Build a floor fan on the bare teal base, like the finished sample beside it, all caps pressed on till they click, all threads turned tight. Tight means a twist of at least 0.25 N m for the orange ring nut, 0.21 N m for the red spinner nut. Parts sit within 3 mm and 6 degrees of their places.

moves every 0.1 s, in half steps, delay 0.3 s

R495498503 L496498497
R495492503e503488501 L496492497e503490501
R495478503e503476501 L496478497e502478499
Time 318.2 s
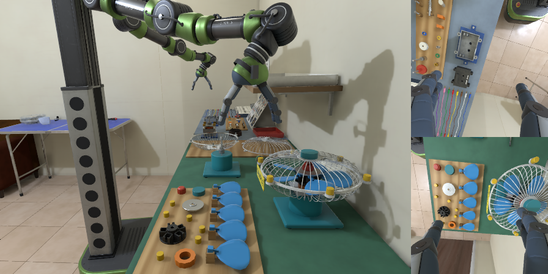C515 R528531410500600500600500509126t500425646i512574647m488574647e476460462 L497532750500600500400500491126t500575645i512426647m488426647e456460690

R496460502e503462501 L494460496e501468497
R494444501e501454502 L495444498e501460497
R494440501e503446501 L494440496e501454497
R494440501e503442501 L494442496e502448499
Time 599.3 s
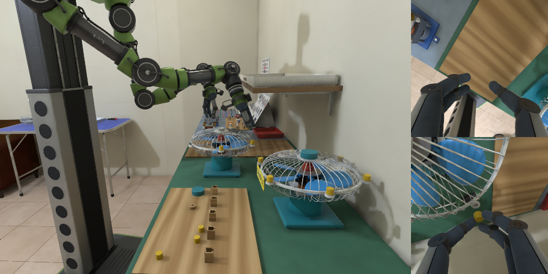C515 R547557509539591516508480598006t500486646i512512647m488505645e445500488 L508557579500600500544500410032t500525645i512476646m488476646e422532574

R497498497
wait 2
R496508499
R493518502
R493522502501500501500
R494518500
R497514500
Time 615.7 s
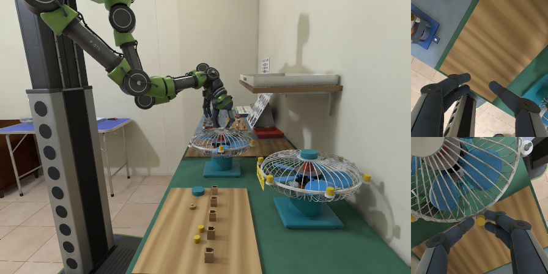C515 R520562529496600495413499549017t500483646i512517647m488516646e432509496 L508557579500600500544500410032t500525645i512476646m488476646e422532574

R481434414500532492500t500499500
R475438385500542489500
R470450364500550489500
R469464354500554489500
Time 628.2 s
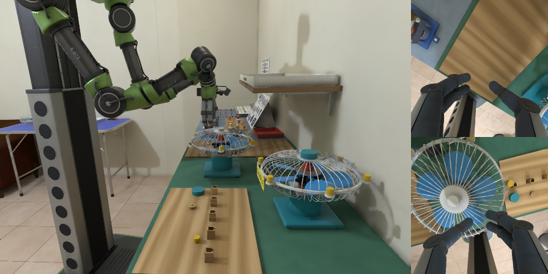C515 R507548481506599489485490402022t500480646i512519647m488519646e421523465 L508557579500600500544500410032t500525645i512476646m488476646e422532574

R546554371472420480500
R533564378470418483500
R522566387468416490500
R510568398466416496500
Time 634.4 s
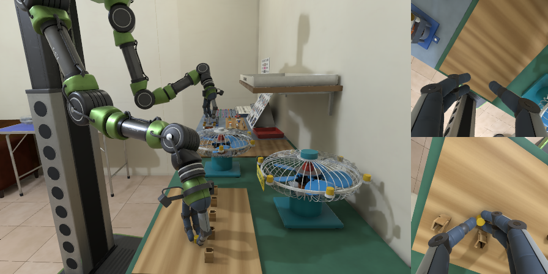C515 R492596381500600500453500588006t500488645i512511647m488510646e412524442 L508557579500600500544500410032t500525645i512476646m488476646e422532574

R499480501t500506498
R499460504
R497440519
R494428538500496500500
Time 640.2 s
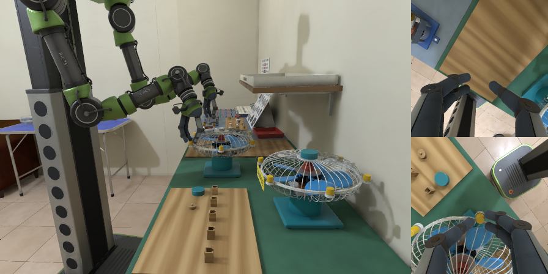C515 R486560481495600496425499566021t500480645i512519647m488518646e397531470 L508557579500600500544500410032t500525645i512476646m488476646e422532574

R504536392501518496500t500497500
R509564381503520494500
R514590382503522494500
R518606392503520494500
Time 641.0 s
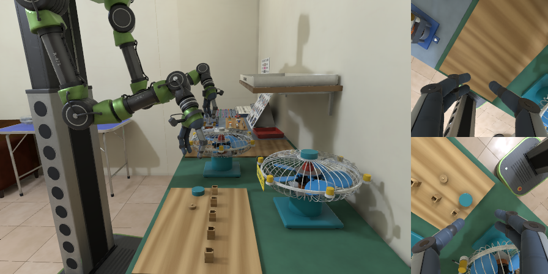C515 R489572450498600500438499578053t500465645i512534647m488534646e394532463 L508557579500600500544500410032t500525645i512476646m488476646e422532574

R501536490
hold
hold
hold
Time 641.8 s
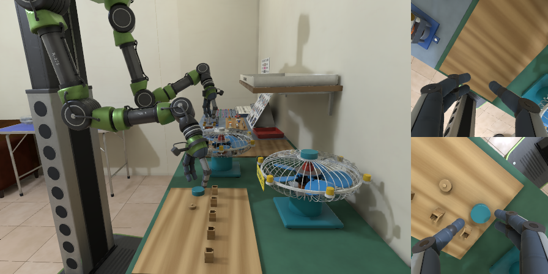C515 R491588443500600499442501582053t500465645i512534647m488534646e395532462 L508557579500600500544500410032t500525645i512476646m488476646e422532574

R499530499
R499526499
hold
R497506500
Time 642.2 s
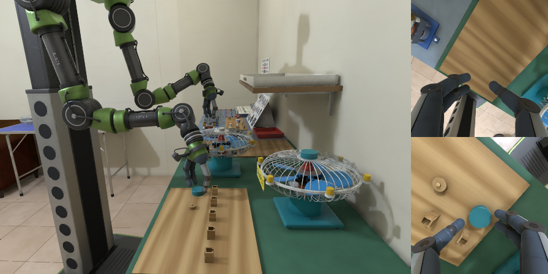C515 R492594443500600500442500582053t500465645i512534647m488534646e395532462 L508557579500600500544500410032t500525645i512476646m488476646e422532574

hold
R497500500t500504500i500496500m500496500
Rt500505500i500495500m500495500
Rt500505500i500495500
Rt500505500i500495500m500495500
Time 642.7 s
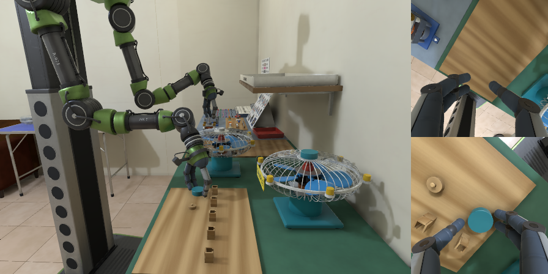C515 R492596443500600499442501582052t500465645i512534647m488533646e395532462 L508557579500600500544500410032t500525645i512476646m488476646e422532574

Rt500505500i500495500m500495500
Rt500505500i500494500
Rt500501500i500498500m500501500
Rt500504499i500497499m500498500
Rt500508498i500494498m500494499
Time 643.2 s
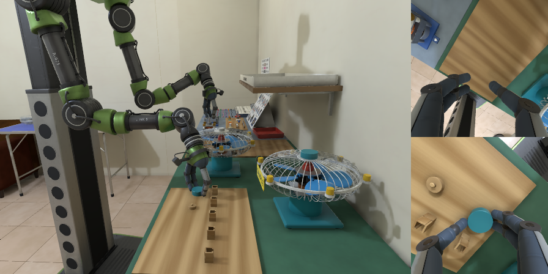C515 R492596443500600499442501582039t500472646i512528647m488527646e395532462 L508557579500600500544500410032t500525645i512476646m488476646e422532574

Rt500510497i500493498m500492498
Rt500507498i500494499m500495499
Rt500508498i500493499m500494499
hold
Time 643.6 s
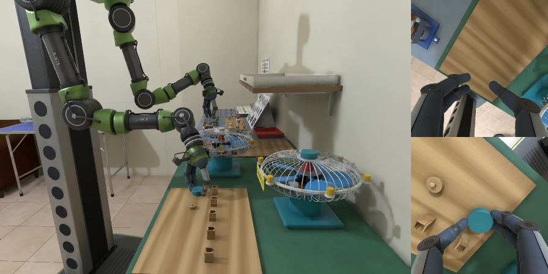C515 R492596443500600499442501582036t500473645i512527647m488526646e395532462 L508557579500600500544500410032t500525645i512476646m488476646e422532574

Ri500493498
Rt500508498
Rm500493498
R499496499t500509498i500493498
R499480499
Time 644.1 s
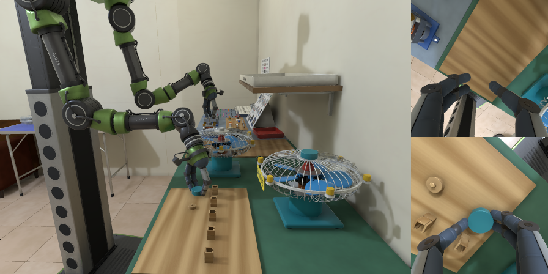C515 R492596443500600499442501582036t500473645i512526647m488526646e395532462 L508557579500600500544500410032t500525645i512476646m488476646e422532574

R499460501i500492499
R500432506501500501500
R502408513t500510498
R507386522
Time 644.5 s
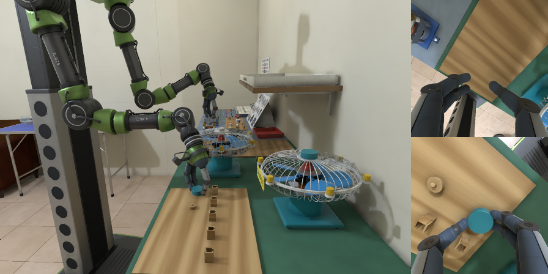C515 R492594443500600500442501582036t500473645i512526646m488526646e395532462 L508557579500600500544500410032t500525645i512476646m488476646e422532574

R511372535500498500500i500492498m500493499
R519368553t500511497i500491497m500492498
R525372567501498501500
R536388585501498501500
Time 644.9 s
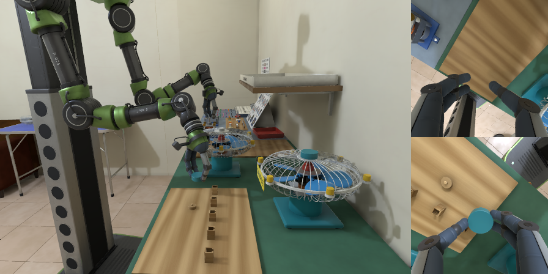C515 R493578446500600500442500582035t500474645i512526647m488526646e397531463 L508557579500600500544500410032t500525645i512476646m488476646e422532574

R544402597
R553418608
R554430615500502500500
R557446621
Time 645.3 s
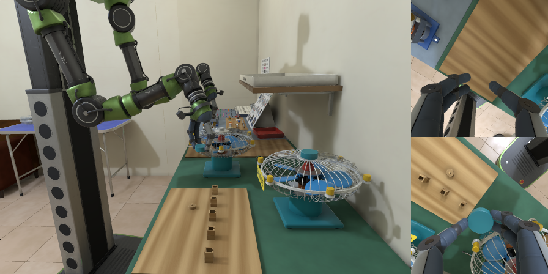C515 R498557458500600500441500581035t500474645i512526646m488525646e407528466 L508557579500600500544500410032t500525645i512476646m488476646e422532574

R557460621
R553480608501502499500
R545498590
R531516564
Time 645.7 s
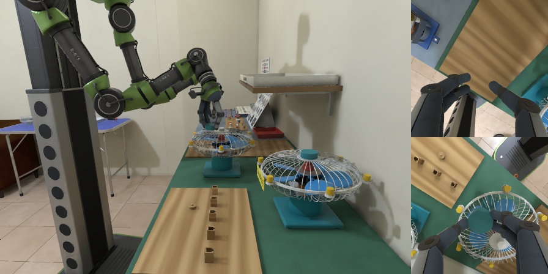C515 R508546478500600500442500581035t500474645i512526646m488525646e421522475 L508557579500600500544500410032t500525645i512476646m488476646e422532574

R519526539
R508520518
R500512506
R497502500
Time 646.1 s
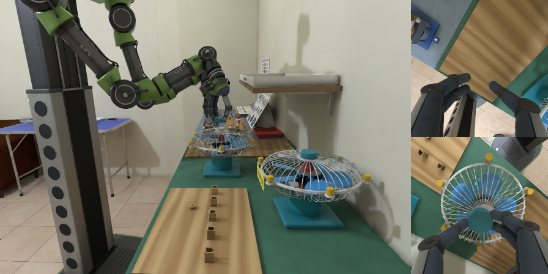C515 R515546494500600500442500582035t500474645i512526646m488525646e428517481 L508557579500600500544500410032t500525645i512476646m488476646e422532574

hold
hold
hold
hold
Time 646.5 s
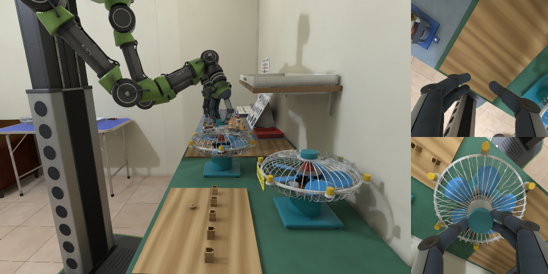C515 R516548495500600500442500582035t500474645i512526646m488525646e428517481 L508557579500600500544500410032t500525645i512476646m488476646e422532574

R497498497
R497498494
hold
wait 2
R497510500497500500500
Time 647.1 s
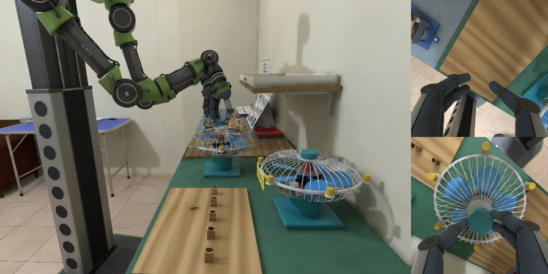C515 R516548495500600500442500582035t500474645i512526646m488525646e427517481 L508557579500600500544500410032t500525645i512476646m488476646e422532574

R497522500496500499500
R497526500
R499522499
R499518499499500499500
R499516499
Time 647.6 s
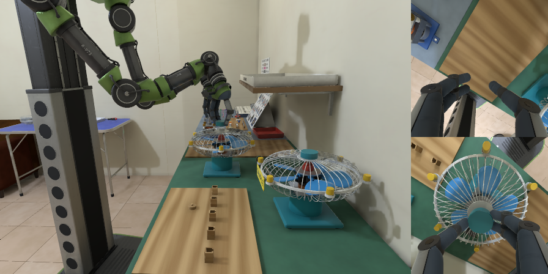C515 R516550495501600499442501582035t500474645i512526646m488525646e427517481 L508557579500600500544500410032t500525645i512476646m488476646e422532574

hold
hold
R499500499
hold
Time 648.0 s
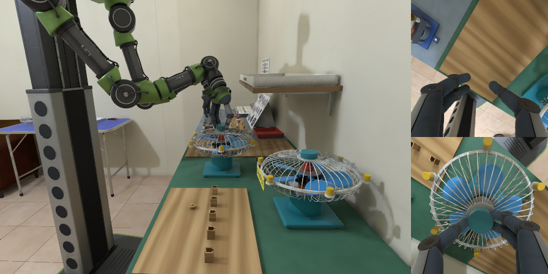C515 R516554495501600498442502582035t500474645i512526646m488525646e426518481 L508557579500600500544500410032t500525645i512476646m488476646e422532574

hold
Rt500508498i500494499m500495499
Rt500503500i500498500m500498500
Rt500499500i500501500m500501500
Rt500498500i500502500m500502500
R496498499t500497500i500503500m500503500
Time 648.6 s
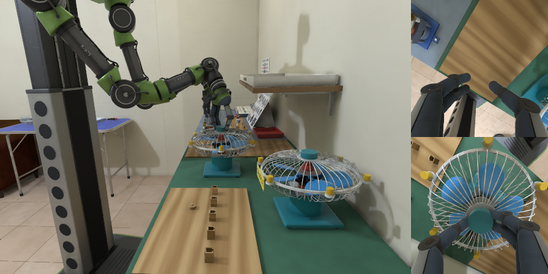C515 R516554495501600498442502582036t500474645i512527647m488526646e426518481 L508557579500600500544500410032t500525645i512476646m488476646e422532574

Rt500496500i500504500m500504500
Rt500494500i500506500m500506500
Ri500504500
hold
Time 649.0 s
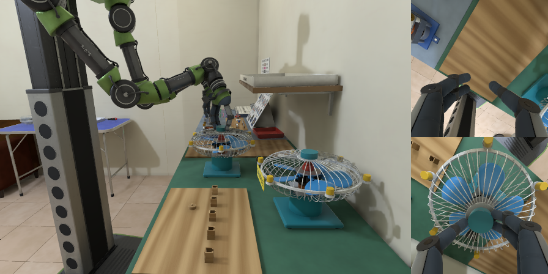C515 R516554495501600498442502582042t500470646i512530647m488529646e426518481 L508557579500600500544500410032t500525645i512476646m488476646e422532574

hold
Rt500499500
hold
R499496499
R499482499
R496468502
R489464512
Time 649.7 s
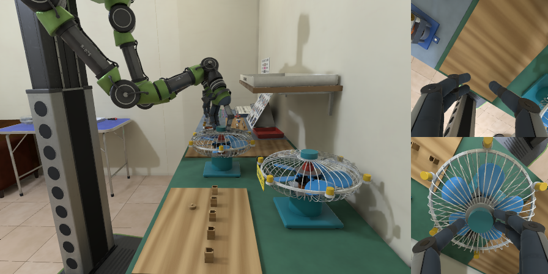C515 R516554495501600498442502582051t500465645i512533647m488533646e426518481 L508557579500600500544500410032t500525645i512476646m488476646e422532574

R480472522501500501500
R472484534503500503500
R469494539504500501500
R474508531
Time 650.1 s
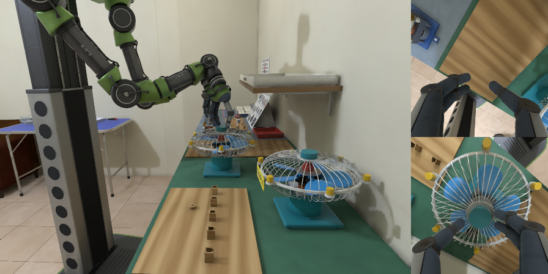C515 R516550496501600498442502582051t500465645i512533647m488533646e426517482 L508557579500600500544500410032t500525645i512476646m488476646e422532574

R484518518
R492524506501500501500
R497526500
R497526500
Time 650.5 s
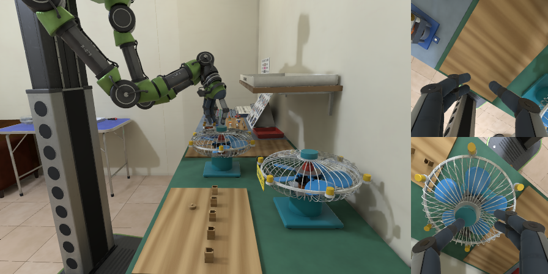C515 R511549502501600500442501582051t500465645i512533647m488533646e424518484 L508557579500600500544500410032t500525645i512476646m488476646e422532574

R496532499
R496532499
hold
Rt500499502
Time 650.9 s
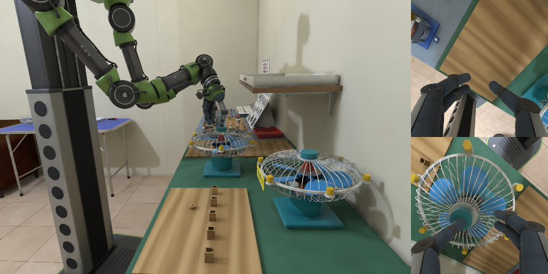C515 R511551503502600499443502582051t500465645i512533647m488533646e424518484 L507557579500600500544500410032t500525645i512476646m488476646e422532574

hold
Rt500498503
R496524499 Li500499500
R496508499 L501498496t500497499i500502500m500502500
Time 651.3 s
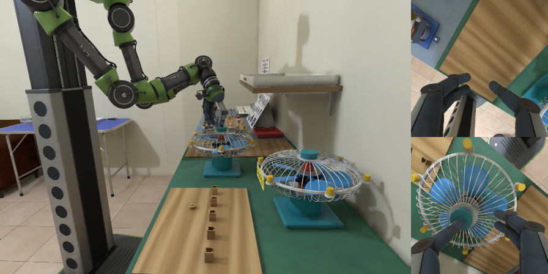C515 R511552503503600498443504582050t500466644i512533647m488533646e424518484 L507557579500600500544500410032t500525645i512476646m488476646e422532574

R496490499 L502498491t500499500i500501500m500501500
R501474496506504503500t500498502 L504496487t500496499i500503499m500503499
R507462490504510498500t500504500i500496500m500496500 L501492484t500501500i500499500m500499500
R516458482502524491500t500507499i500490500m500490500 L498490482t500497500i500502500m500503500
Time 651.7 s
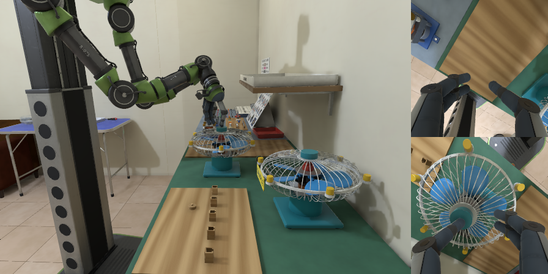C515 R511551503502600498443503582051t500465646i512533647m488533646e424518484 L508557579500600500544500410030t500524645i512477646m488477646e422532574

R529466475502540483500t500508498i500494500 L496490480t500501501i500499501m500499501
R544480464503558476500t500507499i500495500m500495500 L499490477
R555492455504570469500t500506500i500496500m500497500 L502490474500502500500
R560502449507578466500t500503500 L504490472
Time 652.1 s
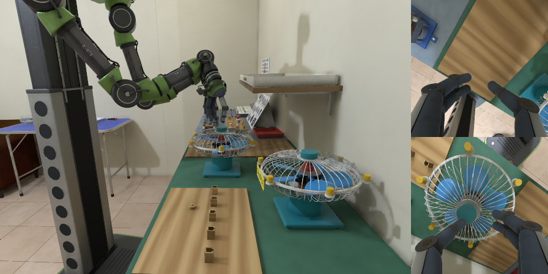C515 R514545501506600499453503588039t500470646i512527647m488526646e427517484 L508556576500600500544500410027t500522645i512478646m488478646e422532574

R560510447511580464500t500502500 L504488469
R556514445516580465500t500504499i500497500m500498500 L504486466
R549518444521580465500t500501500i500499500m500499500 L503486465
R544518443526580466500i500501500 L503486462
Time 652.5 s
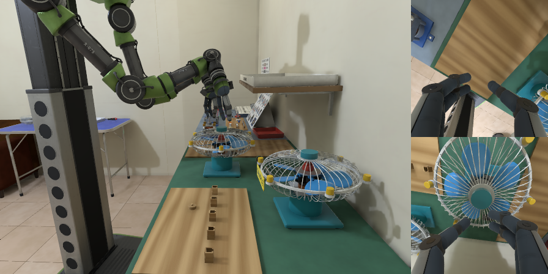C515 R525545493524597497497504600031t500475646i512523647m488523646e432513483 L509554572500600500543500410030t500524646i512477647m488477647e423532573

R542520443528580466500i500501500 L504486460
R537520445531578469500 L505486459
R530518446536578470500 L507486457
R525516447540578474500 L505484456
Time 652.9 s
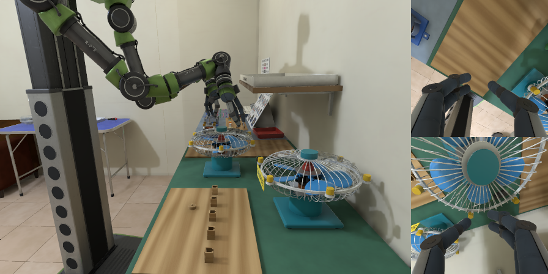C515 R534549483541591495543486589029t500476645i512523647m488523646e436511480 L510552565500600500543500410030t500524646i512477647m488477647e424531572

R518514448541576476500 L505484456
R511512450544576478500 L505486456
R502508453547574481500 L505488456
R494504456550574484500 L505488456
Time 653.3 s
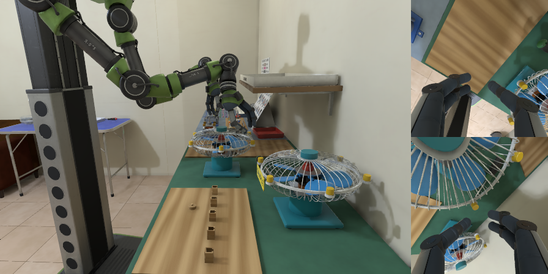C515 R540552474553585492573459554029t500476645i512523647m488523646e439510474 L512550558500600500543500410030t500524646i512477647m488477647e426531571

R487502458550574487500 L505490456
R479498461551574492500 L504492457
R470496464551574495500 L505494459500502500500
R465492470551574501500 L506496462
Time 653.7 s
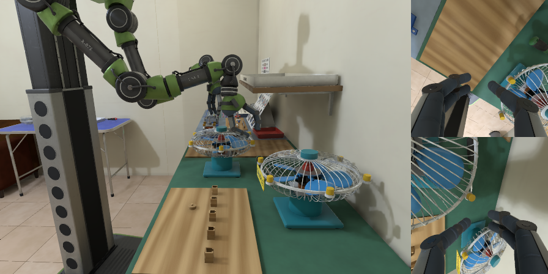C515 R540553467557581491582443504029t500476645i512523647m488523646e437512467 L514548550500600500543500410030t500524646i512477647m488477647e429530569

R459492473550574505500 L504498463
R454490476549574509500 L503502467
R450490478547574514500 L503504470
R445490482545576517500 L502508474
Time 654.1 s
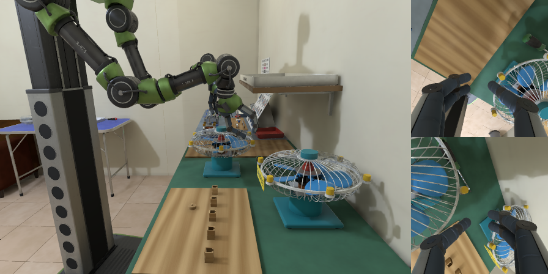C515 R535552461554584491571449451029t500476645i512523647m488523646e433515461 L515547543500600500542500409030t500524646i512477647m488477647e431530567

R444490487542576522500 L502508477499500499500
R444490490538576527500 L501510482
R446492491535578530500 L501512484
R449494494530578533500 L501514487
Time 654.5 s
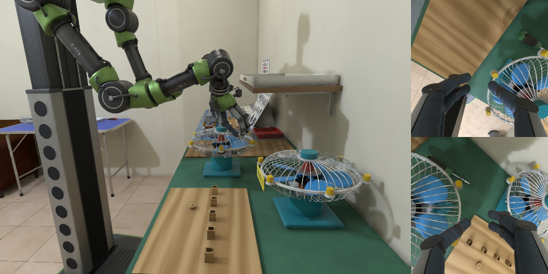C515 R526551458541591493543474414029t500476645i512523647m488523646e427519457 L516549538500600500542500409030t500524646i512477647m488477647e431530566

R452498493526576537500 L501516490
R459504495521570536500 L498514493
R466510496516562533500 L498512496
R473518497508550527500 L498510496
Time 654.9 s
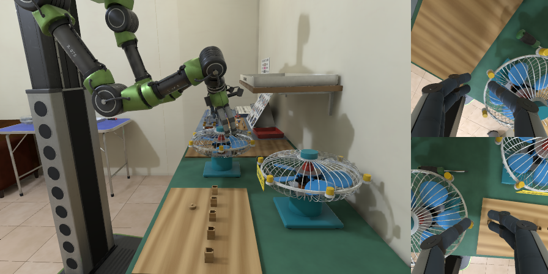C515 R517550456520598496501496400029t500476645i512523647m488523646e424520455 L516551536500600500542500409030t500524646i512477647m488477647e431530566

R480520498504536520500 L499508499
R490514499503520511500
R494506500
hold
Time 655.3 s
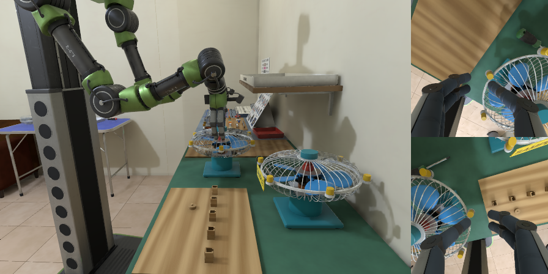C515 R511553456502600499469500405029t500476645i512523647m488523646e423521455 L516553535500600500542500409030t500524646i512477647m488477647e430530566

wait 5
R499498501
hold
hold
R496514502 L497514500
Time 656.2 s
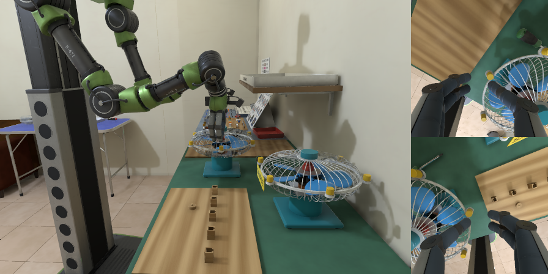C515 R511554456500600500466500406029t500476645i512523647m488523646e423521455 L516554535500600500542500409030t500524646i512477647m488477647e430530566

R494530500 L496530499
R493538502 L496538499
R494536500 L496536499
R497532500499500499500 L499530499
R497528500 L497528500
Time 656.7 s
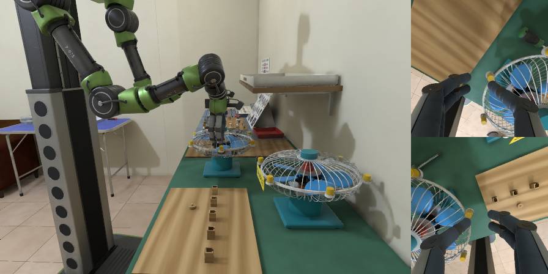C515 R511558456500600500466500406029t500476645i512523647m488523646e422522455 L516558535500600500542500409030t500524646i512477647m488477647e428530566

R499526501 L499524501
R497530500 L499530501
R499530499t500497501 L499530501t500502501
R497530497t500496502 Lt500503502
